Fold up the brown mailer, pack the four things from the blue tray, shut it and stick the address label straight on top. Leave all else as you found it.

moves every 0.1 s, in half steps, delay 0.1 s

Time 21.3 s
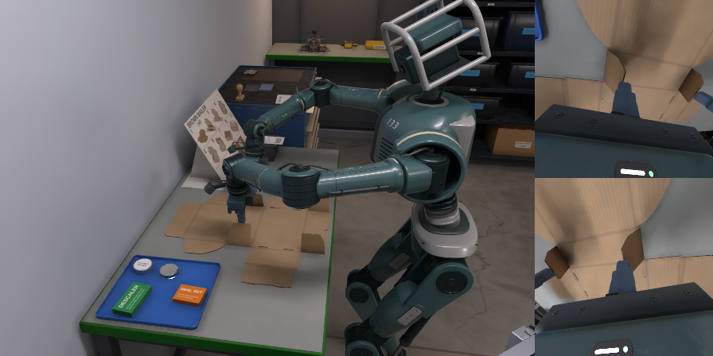C529 R486695588496598483518518597000e548625643 L478695541503598518518482597000e518624468

R561492553511500498500 L542492430490500501500
R576494567511500498500 L550496414489500502500e529474428
R575506579508500498500 L545506403490500501500
R566518587 L535518397
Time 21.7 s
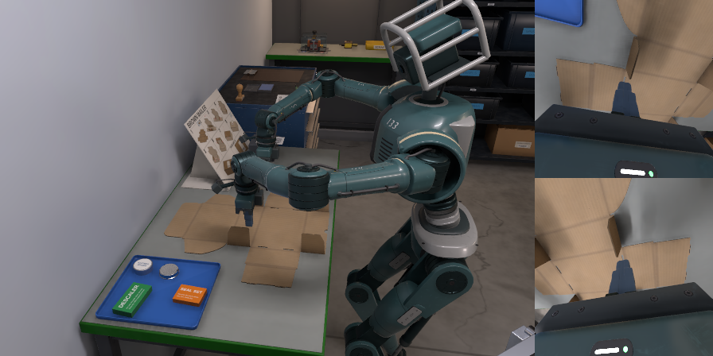C529 R500693601497599490518510598000e559622656 L487693525501600510518490598000e524620453

R558526591501500498500e573504563 L527526394
R557530593e573502553 L525530395
R556534590504500498500e571506545 L524534399497500501500
R552542583507500497500 L522544405493500500500
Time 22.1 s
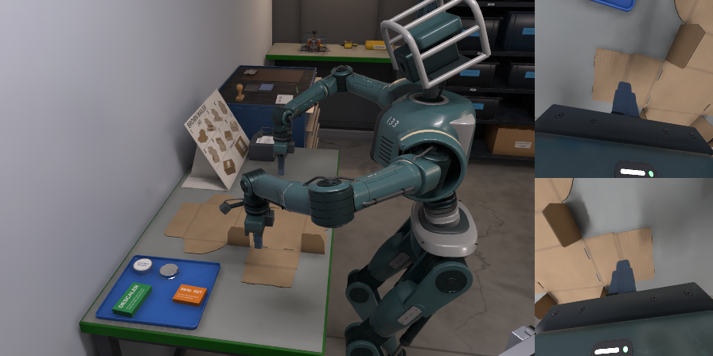C529 R512697618498600491518509598000e571622666 L491697505501600509518491598000e532621440

R539556565511500498500 L516556427490500501500
R529572544514500497500 L512572448487500501500
R514566523 L506564473490500501500
R505548508504500500500 L501548491
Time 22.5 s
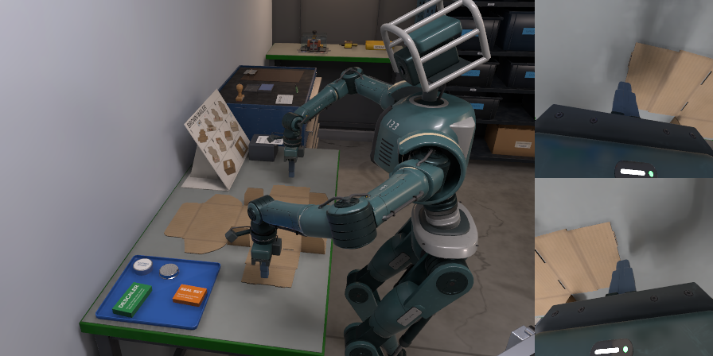C529 R521709632500600498518502598000e580627671 L495710488500600502518498598000e539626432

R502532501 L500530500
R500520500 L500520500
R498510499 L500510500e494494506
Le494494506
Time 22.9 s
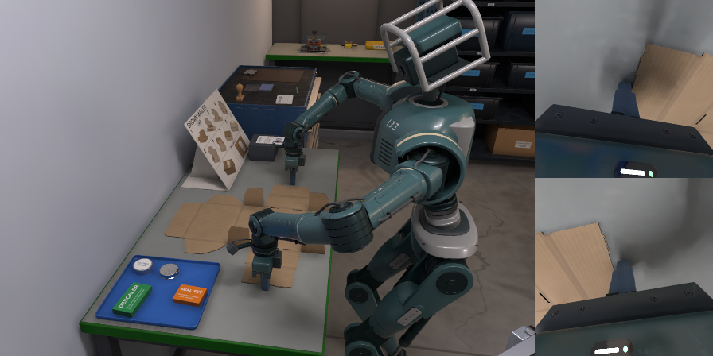C529 R522717633500600500518500598000e579629670 L496717487500600500518500598000e538628433

hold
hold
R501504491 L501504506
R504502483 L504502509
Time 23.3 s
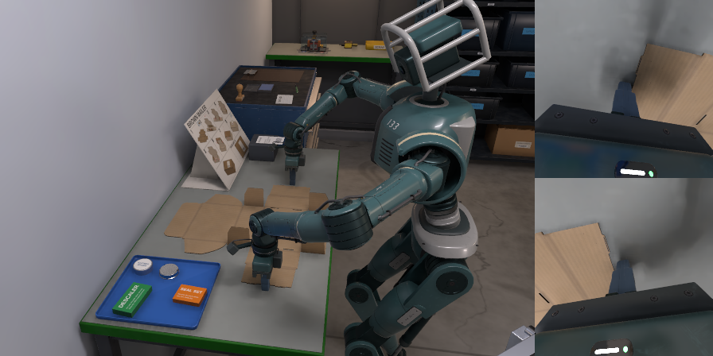C529 R522717633500600500518500598000e578630670 L495717487500600500518500598000e538628433

R502502478498500499500 L504500517
R500500478 L505498518
R498488485497500501500 L503486514503500499500
R498474485492500502500 L501474513507500500500
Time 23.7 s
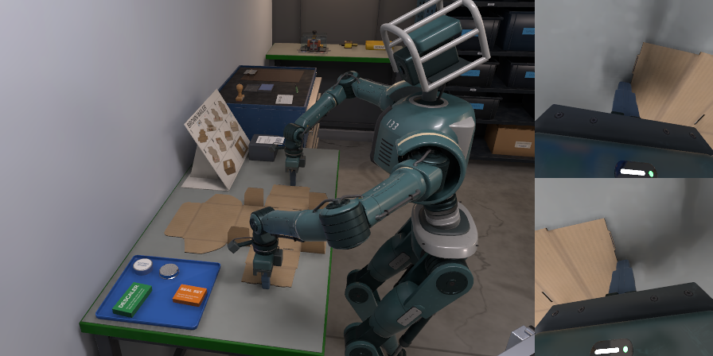C529 R523717631500600501518499598000e577630670 L496717488500600499518501598000e537628434

R497462482483500504500 L503462518515502498500
R497458475476498504500 L504456524524502496500
R495458466468498506500 L507458533532500494500
R493460455462500507500 L508462543538500493500
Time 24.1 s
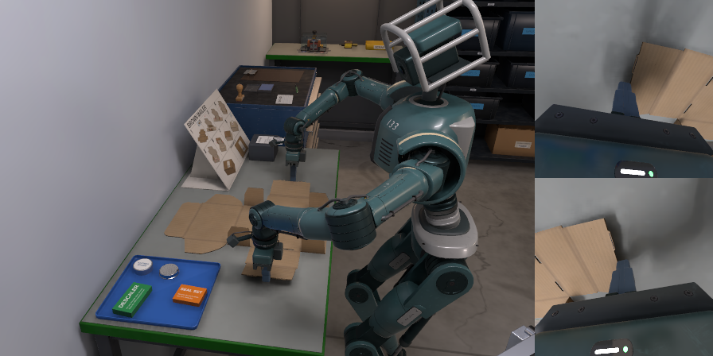C529 R522710629499600493519507598000e581628672 L496710490501600507518493598000e540626431

R490470441462500507500e513498506 L509472556538502493500
R487484430462498507500 L512484567538502493500
R485488431465498506500 L513490572535500494500
R488486433466500505500 L515492576533500493500
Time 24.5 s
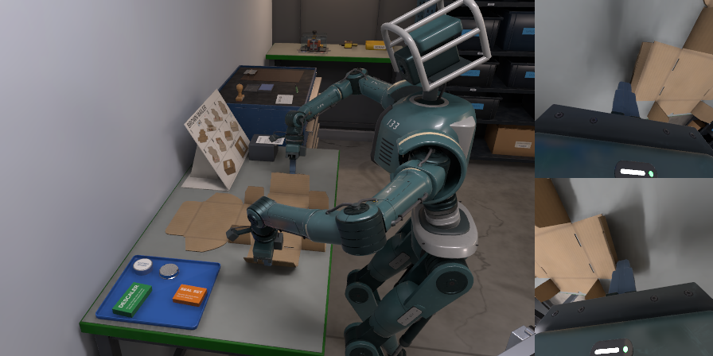C529 R520703617493593465517536592000e585629673 L498703500506593535517464592000e543628428

R490486434469500504500 L516494575530500493500
R489486439475500505500 L509484565525500497500
R491484444483500504500 L509484556518500497500
R492484450490500501500 L509484549510500499500
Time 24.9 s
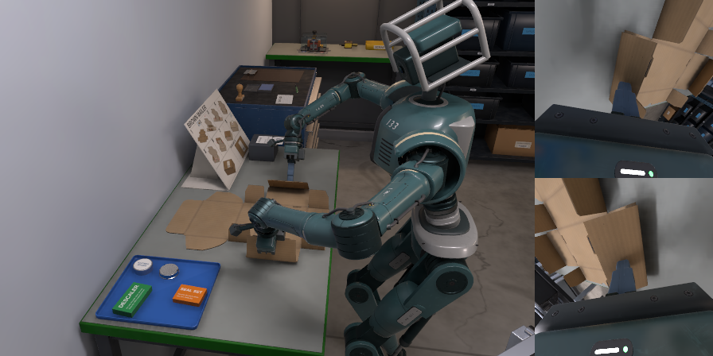C529 R518700604490584447515554583000e582632672 L501700515510584553515446583000e541631430

R492468450506500499500 L508468548493500500500e473478523
R492452450524500496500 L508450548476500504500
R491450447532500494500 L509448553470500507500
R490460449529502495500e430452453 L512460552471498505500
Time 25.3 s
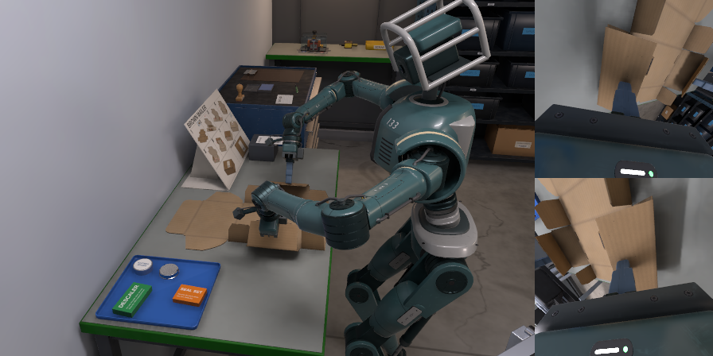C529 R516692593492589455516546587000e571625666 L503692526508589545516454587000e533624438

R486476470519508496500e453466465 L516478541481492500500
R477492495508516495500e477482480 L524494529492486497500
R467502507503524492500e484496488 L539502532499476494500e491486518
R457504511502532489500e480498483 L551504539501468491500
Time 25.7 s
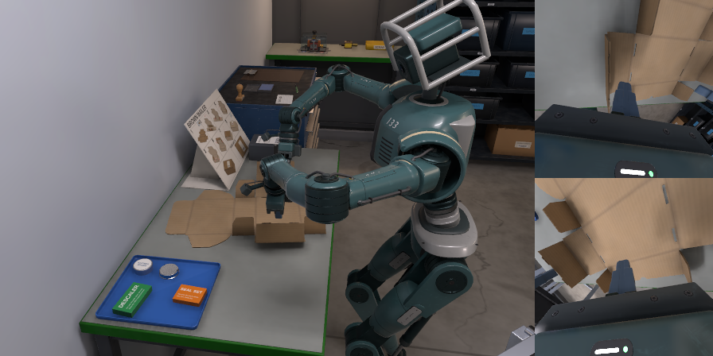C529 R511688588492594466525535590000e564620661 L508688535505594535509465593000e528619446

R455504511502536489500 L556506543501464491500
R453504510501536491500 L556506543499464490500
R453504510503536492500 L555504544499464490500
R454504513504536490500 L555504544499464490500
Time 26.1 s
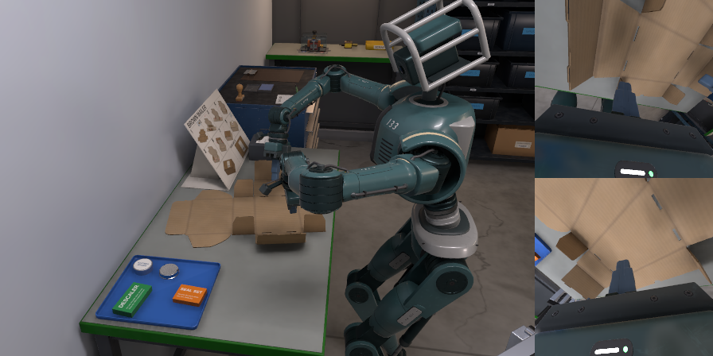C529 R502689590491595469551531581000e559620656 L520689544502593536482465592000e524616453

R454504513502536489500 L555506544498462492500
R453504510502534489500 L555506544498462492500
R454504509504534490500 L555506544499464490500
R453504510503536492500 L555504544499464490500
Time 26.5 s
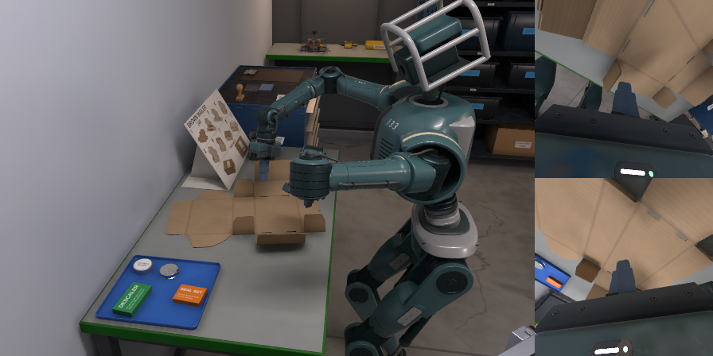C529 R491689593491596474572524565000e554620651 L532690554498594535456468584000e520616465

R453504510503536492500 L555504544499462490500
R455504511502536489500 L555506544499462490500
R455504511502536489500 L555506544501464491500
R453504510504536490500 L553506543500464493500
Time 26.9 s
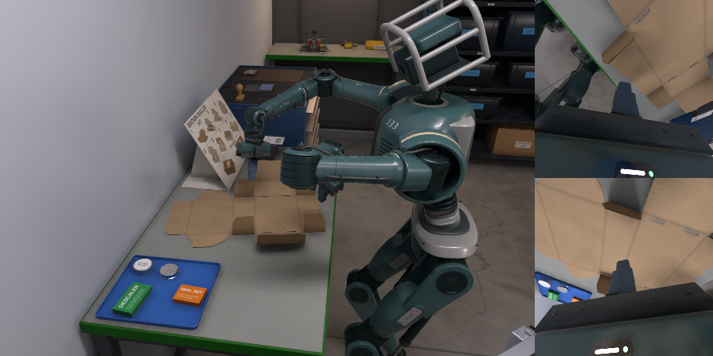C529 R481690595492597478589517543000e548621644 L544691564496594533433473569000e516619481

R456506510504536490500 L547510542498464492500e496514581
R461510509503536492500 L537516538499462490500
R475520505503536492500 L525522532499462490500
R489528502504534490500 L515526529499464490500
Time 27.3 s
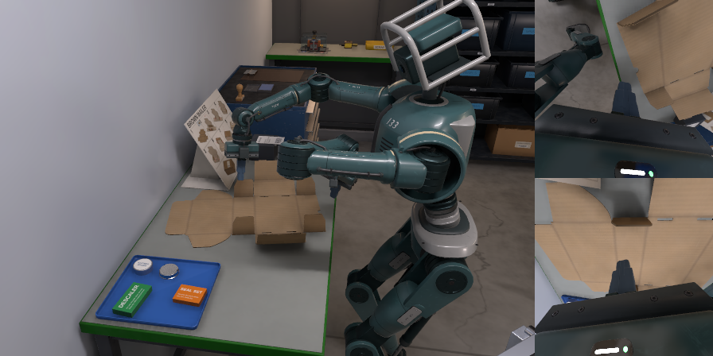C529 R473691597493598482597511520000e544622637 L553693572493595532417477551000e516622493

R497532501504534490500 L511530528500464493500
R500532500504534490500 L509532527500464493500
R502536501503532492500 L505534525500470493500
R503540499502526494500 L504538519500476493500
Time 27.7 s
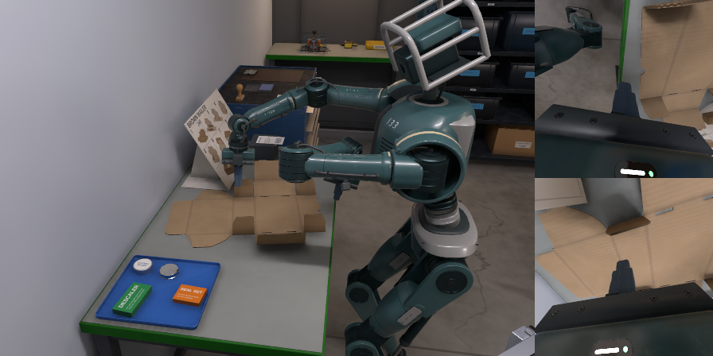C529 R472698598496599485600503494000e542626632 L557700578491595529405483526000e517629503

R503536499500514496500 L502534511500486496500
R504528498 L498528503500494500500
R503516499500502500500 L497516501
hold
